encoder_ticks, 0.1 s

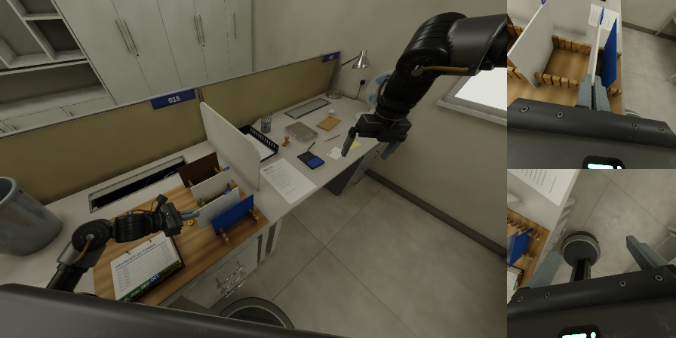R joints 125 28 -126 90 -72 31 147, 569 -286 428, 0 0 -100, 0 -100 0, 110. L joints -11 36 10 122 -61 -15 45, 429 274 182, 59 -61 -53, -72 -70 0, 4. Torso joints 830. Base. Camera 130 10 776, 69 8 -72, 12 -99 0
3472,2366,612,3075,1229,2396,3724,110,1921,2458,2166,3437,1358,1875,2561,4,830,0,0,2048

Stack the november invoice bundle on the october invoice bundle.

3473,2367,612,3076,1229,2395,3724,110,1835,2505,2269,3492,1346,1946,2601,0,830,0,0,2048
